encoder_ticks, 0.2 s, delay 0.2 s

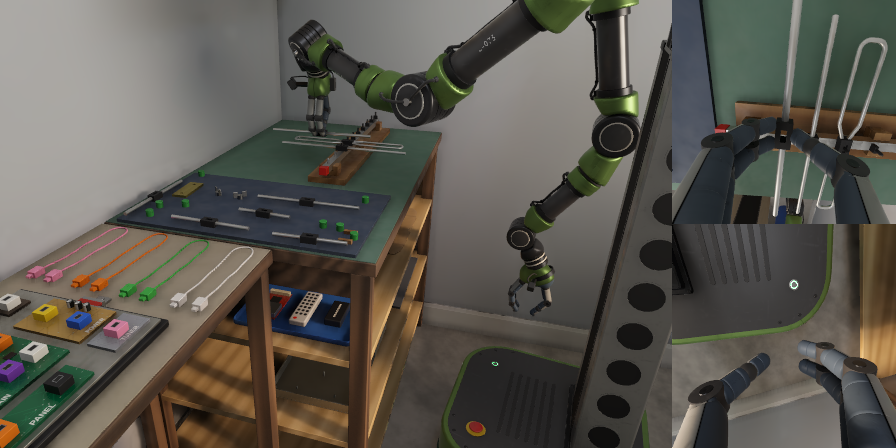R joints 0 -22 57 0 -68 0, 102 -222 415, 12 0 -99, 99 0 12, 30, tips 0 -24 146, 12 23 147, -12 23 147. L joints -19 42 68 35 -90 123, 672 -46 916, -1 1 -100, 14 -99 -1, 13, tips 0 15 145, 12 -15 147, -12 -15 146. Torso joints 566. Base. Camera 58 1133 1260, 39 -82 -42, -90 -43 0
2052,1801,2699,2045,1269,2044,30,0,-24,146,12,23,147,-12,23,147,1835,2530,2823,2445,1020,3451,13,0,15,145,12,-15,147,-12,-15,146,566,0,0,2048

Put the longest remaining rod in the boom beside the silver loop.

2052,1801,2700,2045,1269,2044,30,0,-24,146,12,23,147,-12,23,147,1710,2611,2673,2404,1146,3511,0,0,5,141,12,-7,144,-12,-6,143,566,0,0,2048
